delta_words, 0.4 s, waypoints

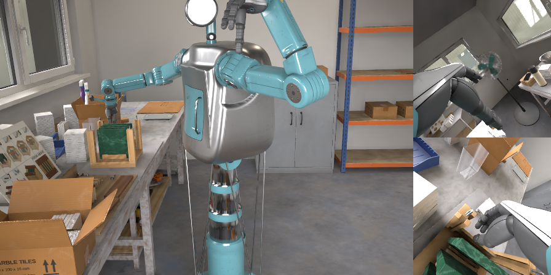R -519 513 2053, 0 96 -27, 1 27 96, 13, tips 14 32 125, 24 60 125, 6 60 124. L 61 35 959, -25 86 -45, 29 51 81, 96, tips 15 12 123, 21 -106 124, 4 -106 125. Base. Camera 666, -1 27 96, 100 3 0

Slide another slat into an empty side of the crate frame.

R up 76 near 18 tipaway 3 ccw 17 tipleft 1 open 4t501499500i500503501m500503501 L right 0t500500500 B500500500
